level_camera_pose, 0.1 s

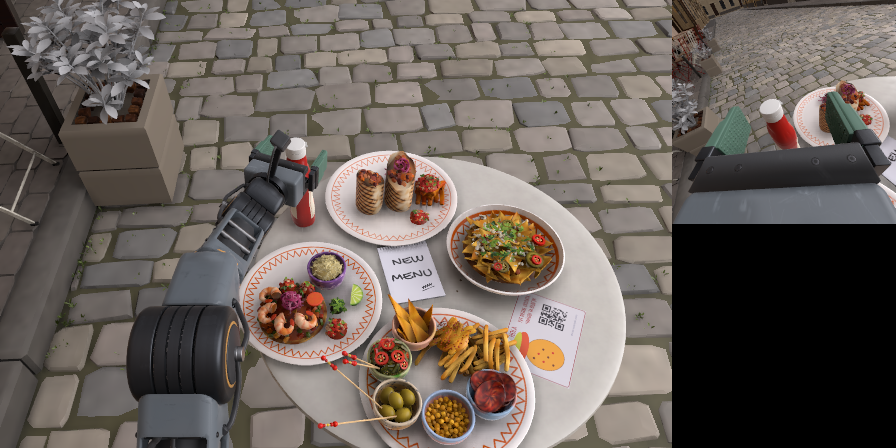R -94 666 751, 36 10 93, 93 4 -37, 94. Camera 910, -2 75 66, 100 3 0
R477667438536510593593504463094

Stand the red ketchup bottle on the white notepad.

R475668443528510595596499472094
